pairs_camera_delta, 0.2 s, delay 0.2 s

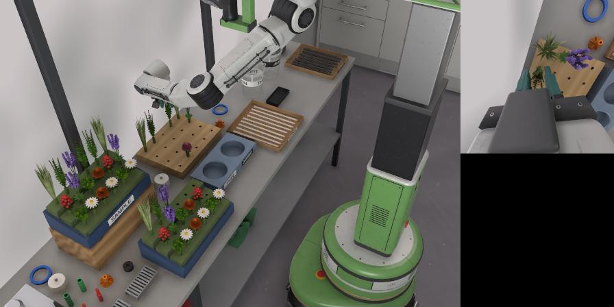R -257 -203 2055, 5 43 90, 100 -2 -5, 30. Base. Camera 2192, -5 -71 -70

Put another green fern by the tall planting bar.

position x=-1 y=-25 z=-54 rotation rx=-0.3 ry=-3.9 rz=-3.6 grip=-2 | base forward=+0 left=+0 turn_left=+0.0
